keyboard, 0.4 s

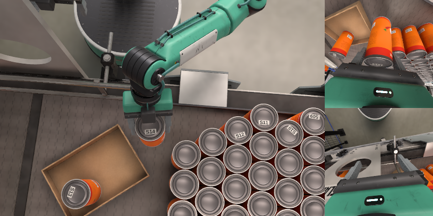R -259 806 423, 0 100 0, 100 0 -8, 110. L -31 870 129, 4 88 -48, 100 0 7, 75. Camera 1074, 0 98 20, 100 0 0

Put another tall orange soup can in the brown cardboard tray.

L> a90 s35 e14 x10
